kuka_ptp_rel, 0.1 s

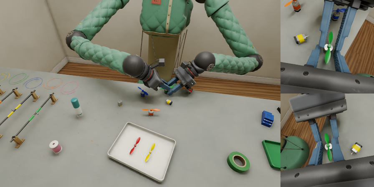R joints 64 25 -70 94 -72 72 -60, 715 126 45, -38 65 -66, 87 50 0, 22. L joints 28 45 -34 121 -114 62 -12, 709 138 17, 38 -65 -66, -87 -50 0, 34. Torso joints 589. Camera 1293 150 524, -71 -19 -68, -26 97 0

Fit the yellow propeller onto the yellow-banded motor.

; hold
